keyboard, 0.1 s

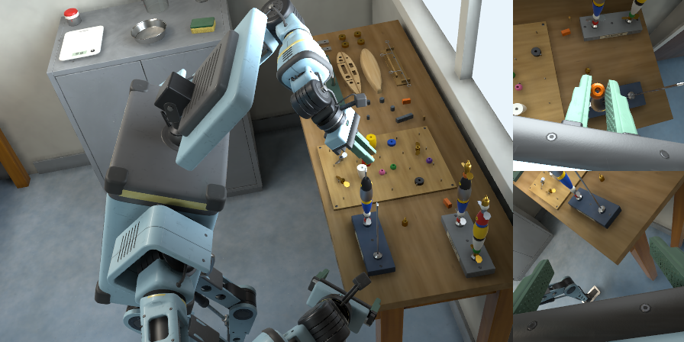R 36 1055 695, 28 60 75, 82 26 -51, 110. L 122 1001 1034, 60 78 -17, -29 2 -96, 17. Base. Camera 2126, -11 70 71, 99 15 0

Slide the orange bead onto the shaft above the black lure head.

L> a2 r1 s4 x4
